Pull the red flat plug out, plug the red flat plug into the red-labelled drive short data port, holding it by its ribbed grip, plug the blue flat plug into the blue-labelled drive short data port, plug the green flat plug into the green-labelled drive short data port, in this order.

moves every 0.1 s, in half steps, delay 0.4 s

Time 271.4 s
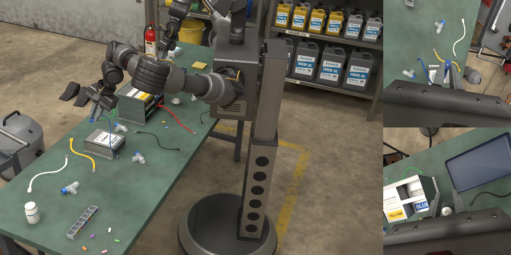C535 R469739731469594511548506588027e512652775 L413723567460592499418464545013e474649518

R494500498 B486501460
B491500475
L497502497 B497500490
R495500496 L498502495
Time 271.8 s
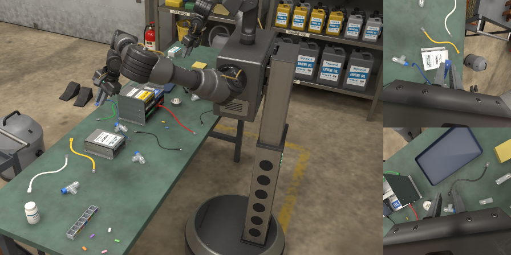C535 R501739745471594517564506577027e551652780 L414723597460591507429464560013e462649536

hold
hold
hold
hold
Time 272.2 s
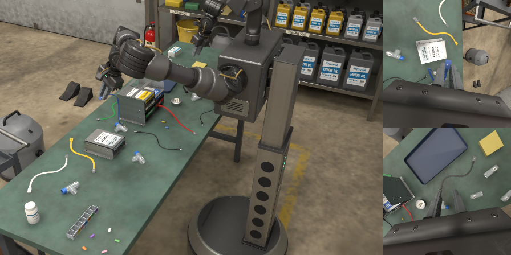C535 R514739750472594519570506571027e567652780 L415723608461591510434464566013e459649544

L517500513497506501500
L533502525496512500500
L554500543493518502500
L574500559492526504500e505460551
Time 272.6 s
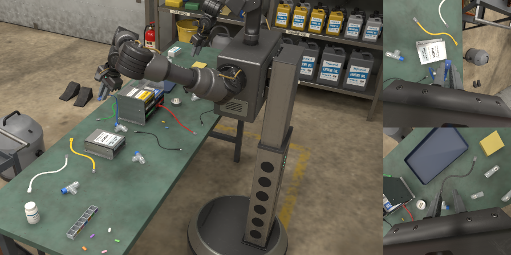C535 R513739749473594519570506571027e566652780 L415723608461591510434464566013e459650544

L589500571490530503500e511446568
L593498573489530502500e510450576
L591500572489530502500e509460584
L589502571490532503500e512462590
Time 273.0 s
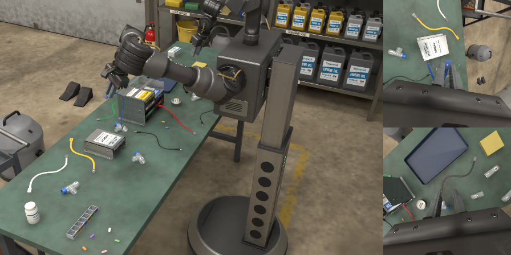C535 R513739749473594519570506571027e566652780 L423723615461591511441466573013e458648548

L591502570490532503500
L593500571489532502500
R500500500 L593500573488530504500
R502500501 L592502574490532505500
